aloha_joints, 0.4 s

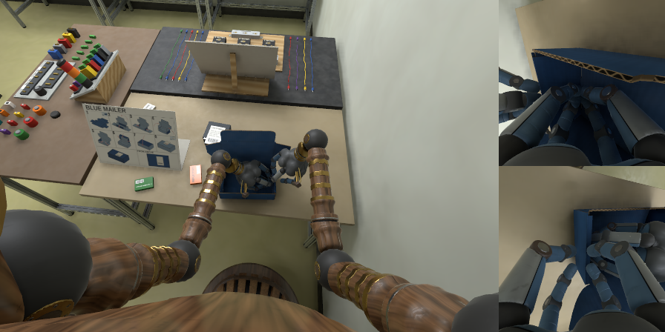R joints -19 11 10 87 19 -98 -41, 599 -43 93, -5 35 -94, 61 75 25, 33, tips 0 -27 179, 27 -1 179, 0 26 178, -27 0 179. L joints -34 6 33 75 43 -77 -45, 591 0 23, 10 -71 -69, -77 39 -51, 0, tips 0 8 178, 10 0 180, 1 -9 180, -8 -1 180. Torso joints 572. Base. Camera 99 11 1020, 49 8 -87, 16 -99 0
[-0.586, 0.107, 0.573, 1.315, 0.759, -1.339, -0.794, 0.00, 0.000, 0.008, 0.178, 0.010, 0.000, 0.180, 0.001, -0.009, 0.180, -0.008, -0.001, 0.180, -0.327, 0.195, 0.167, 1.527, 0.327, -1.702, -0.716, 0.17, 0.000, -0.027, 0.179, 0.027, -0.001, 0.179, 0.000, 0.026, 0.178, -0.027, 0.000, 0.179, 0.572, 0.000, 0.000, 0.000]

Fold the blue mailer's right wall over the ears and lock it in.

[-0.585, 0.116, 0.572, 1.304, 0.757, -1.341, -0.797, 0.00, 0.000, -0.016, 0.161, -0.029, -0.001, 0.149, 0.001, 0.029, 0.149, 0.029, 0.001, 0.149, -0.331, 0.193, 0.162, 1.476, 0.315, -1.651, -0.722, 0.18, 0.000, -0.027, 0.179, 0.026, 0.001, 0.180, 0.000, 0.028, 0.180, -0.027, 0.000, 0.179, 0.571, 0.000, 0.000, 0.000]
